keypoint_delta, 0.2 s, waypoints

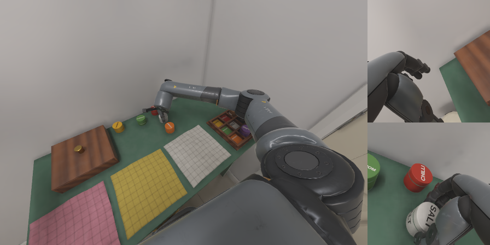R -125 539 522, 0 100 0, -19 1 98, 47, tips 17 15 124, 26 79 125, 6 78 125, -13 40 66. L -555 319 64, 1 100 0, 66 0 -75, 96, tips 17 13 122, 29 -106 123, 6 -107 125, -18 -107 121. Base. Head -26 49. Camera 1378, 0 75 66, 100 0 0

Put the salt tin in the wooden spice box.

R500500500497500515503500486t500501500i500499499m500498500r500500500 L500500500 B500500500
